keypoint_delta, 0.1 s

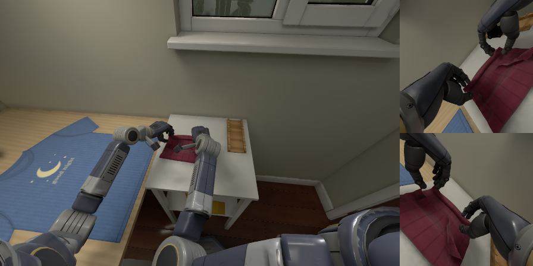R -17 567 454, -5 96 29, -17 -29 94, 20, tips 15 29 124, 23 64 126, 6 64 125, -10 40 66, -21 39 60. L -156 568 477, 17 96 24, -55 29 -79, 20, tips 15 -29 125, 21 -64 125, 4 -64 126, -13 -65 122, -28 -67 109. Base. Camera 1423, 0 75 67, 100 0 0

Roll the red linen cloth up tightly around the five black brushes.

R505476503503502488501503497t500500500i500500500m500500500r500500500l500500500 L500475505492503489492503500t500500500i500499500m500500500r500501500l500500500
